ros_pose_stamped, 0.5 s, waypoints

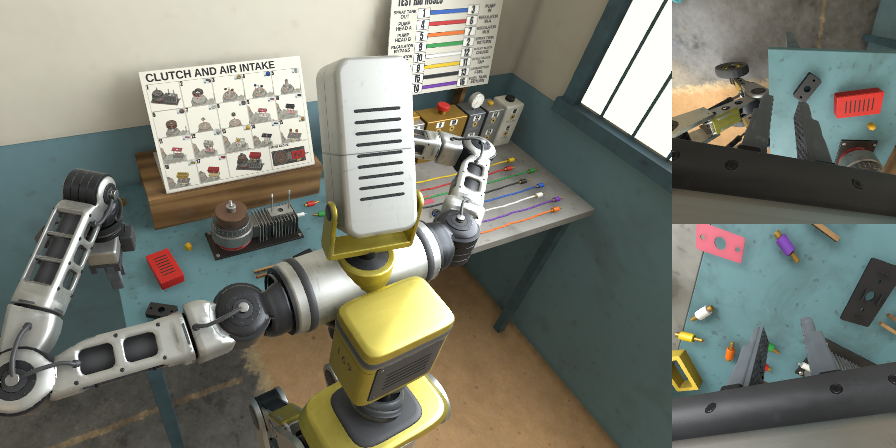R 386 -200 891, 0 0 -100, -63 78 0, 34. L 286 375 978, 0 0 -100, 97 -26 0, 23. Base. Camera -381 362 1696, 60 -42 -68, -49 -87 10
right_pose: {position: {x: 0.3861, y: -0.2000, z: 0.8914}, orientation: {x: 0.332, y: -0.943, z: -0.001, w: 0.001}}
right_gripper: {position: 0.0345}
left_pose: {position: {x: 0.2856, y: 0.3746, z: 0.9777}, orientation: {x: -0.793, y: -0.609, z: 0.001, w: 0.002}}
left_gripper: {position: 0.0230}
base: {forward: 0.0000, left: 0.0000, turn_left: 0.000}

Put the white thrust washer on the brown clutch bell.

right_pose: {position: {x: 0.3241, y: -0.3729, z: 0.8399}, orientation: {x: 0.090, y: -0.996, z: 0.002, w: 0.000}}
left_pose: {position: {x: 0.2856, y: 0.3746, z: 0.9777}, orientation: {x: -0.793, y: -0.609, z: 0.001, w: 0.003}}
base: {forward: 0.0001, left: 0.0000, turn_left: 0.000}
